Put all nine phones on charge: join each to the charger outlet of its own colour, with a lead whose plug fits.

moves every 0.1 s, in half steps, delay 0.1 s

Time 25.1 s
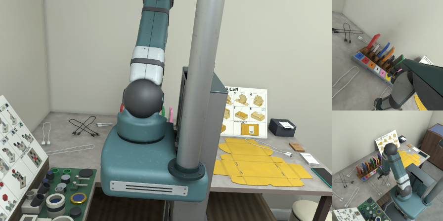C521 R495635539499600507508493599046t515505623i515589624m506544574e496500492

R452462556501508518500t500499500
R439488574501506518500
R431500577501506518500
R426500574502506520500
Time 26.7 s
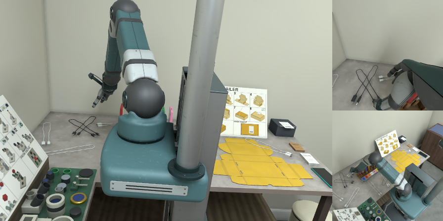C521 R426630587449586508527506596047t515504623i515589624m506544574e469514502

R481590541498508509500
R495596539500508506500
R501596537500508506500
R504590536500508506500
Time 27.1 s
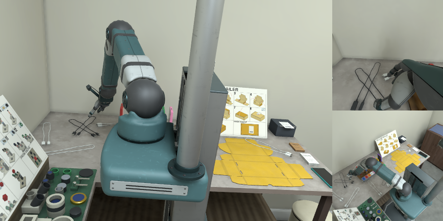C521 R422649596445583510532510594047t515504623i515589624m506544574e464533511

R505576530499506504500
R507558523501506504500
R506532513
hold
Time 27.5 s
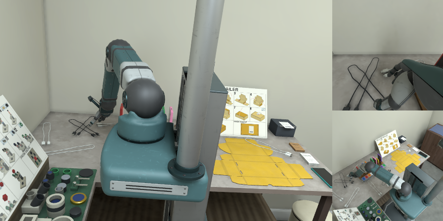C521 R422664602443581512536511593047t515504623i515589624m506544574e463550517

hold
hold
R500474500501488489500t501502498i500497495
R494450500502478479500t501508492i501488483
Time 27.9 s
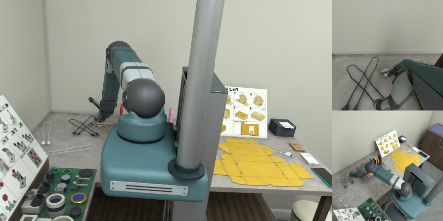C521 R422664602443582512535511593047t515504623i515589624m506544574e463551517

R479446492501472477500t501512484
R463456482502470479500t500511485i501491488
R450462477503470480500t500510491i501491497
R442464473503470482500t501509497i501495500
